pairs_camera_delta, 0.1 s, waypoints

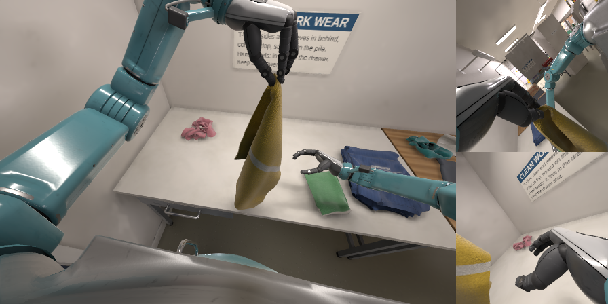R 286 45 602, -96 23 15, -8 -76 64, 60, tips 15 9 124, 21 84 125, 4 84 126. L 98 -148 294, 40 69 60, -86 4 52, 0, tips 20 -35 125, 22 -50 126, 5 -46 125. Base. Head 10 50. Camera 1533, 0 -64 -77

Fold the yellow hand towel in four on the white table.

R: position x=-1 y=+1 z=+2 rotation rx=+0.2 ry=+0.4 rz=-0.1 thumb thumb_x=+0 thumb_y=+0 thumb_z=+0 index index_x=+0 index_y=-1 index_z=+0 middle middle_x=+0 middle_y=+0 middle_z=+0 | L: position x=+2 y=+2 z=-1 rotation rx=-0.1 ry=+0.5 rz=+0.6 thumb thumb_x=+0 thumb_y=-38 thumb_z=-19 index index_x=-4 index_y=+27 index_z=-14 middle middle_x=+0 middle_y=+12 middle_z=-7 | base forward=+0 left=-1 turn_left=+0.0
